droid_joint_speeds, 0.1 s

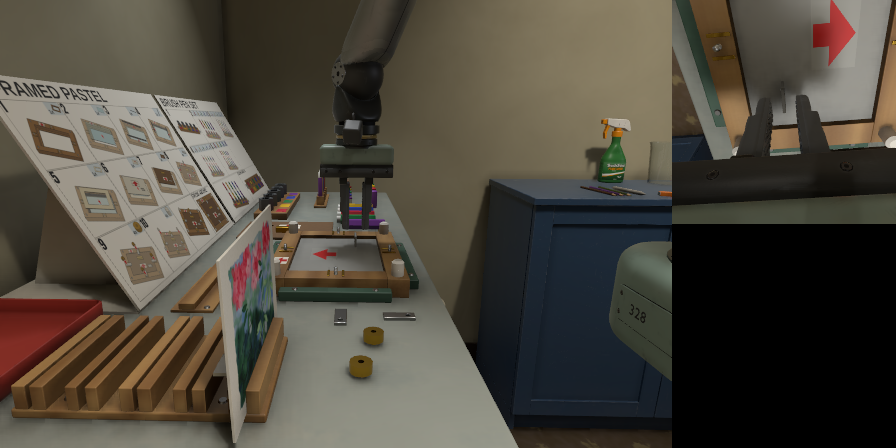R joints 40 35 -8 110 8 36 37, 376 -354 60, 0 0 -100, 100 0 0, 20. Torso joints 513. Base. Camera 392 326 219, 2 -97 -23, -100 -2 0

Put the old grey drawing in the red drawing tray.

[0.02, 0.17, 0.03, 0.01, 0.04, -0.17, -0.03, 0.82, 0.000, 0.000, 0.000, 0.00]
